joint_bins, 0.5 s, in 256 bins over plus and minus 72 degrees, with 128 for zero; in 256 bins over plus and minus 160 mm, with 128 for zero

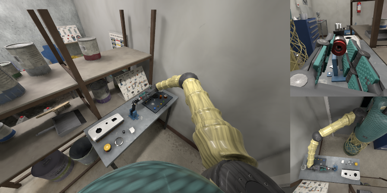R joints 90 29 34 53 28 -105 67, 802 -228 160, -47 88 0, 83 44 -35, 26. Torso joints 761. Base. Head -19 42. Camera 129 -27 801, 70 -24 -67, -32 -95 0

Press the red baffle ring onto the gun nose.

129 128 128 130 128 129 128 0 128 128 128 128 128 128
